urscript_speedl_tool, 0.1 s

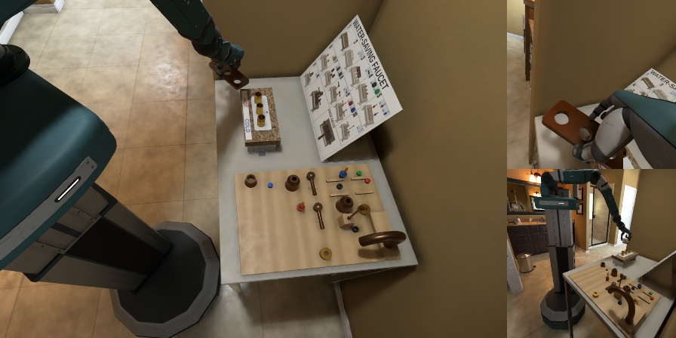R -69 605 697, -17 97 16, 73 2 68, 35, tips 16 12 124, 15 80 125, 6 45 62. Base. Camera 772, 2 88 47, 100 -2 0

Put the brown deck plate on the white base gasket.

speedl(in_tool([0.005, 0.004, 0.009, -0.01, 0.03, 0.02]), a=5)
rq_move(202)
set_thumb([0.000, 0.000, 0.000])
set_index([0.000, 0.000, 0.000])
set_middle([0.000, 0.000, 0.000])
set_base([0.000, 0.000, 0.00])
